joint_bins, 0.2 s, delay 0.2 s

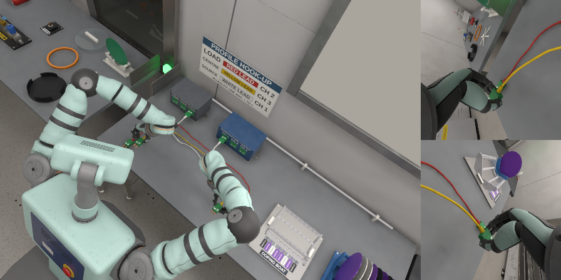R joints 145 63 -128 113 -109 120 -76, 464 -264 856, -30 1 -95, -2 -100 -1, 21, tips 13 23 104, 18 56 105, 4 56 106. L joints 143 45 -120 104 -99 121 -70, 471 156 857, -30 -1 -95, 0 -100 1, 21, tips 13 -24 104, 17 -57 105, 3 -57 105. Torso joints 92. Base. Camera 93 -355 1900, 47 24 -85, 62 -77 12

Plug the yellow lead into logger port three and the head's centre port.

130 128 127 112 140 142 124 17 128 128 128 128 128 128 128 128 128 128 132 129 114 140 140 127 17 128 128 128 128 128 128 128 128 128 128 128 128 128
